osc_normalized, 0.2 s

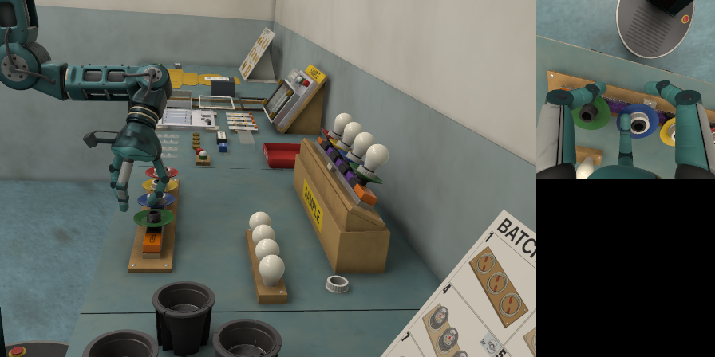R 342 -55 879, -9 -5 -99, 9 99 -6, 63, tips 0 -40 152, 35 20 152, -34 20 152. Base. Camera 643 -1067 1318, -2 94 -34, 100 5 7

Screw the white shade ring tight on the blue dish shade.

[-0.076, 0.075, 0.000, 0.000, 0.000, 0.000, 0.18, 0.000, 0.000, 0.000, 0.000, 0.000, 0.000, 0.000, 0.000, 0.000, 0.000, 0.000, 0.000]
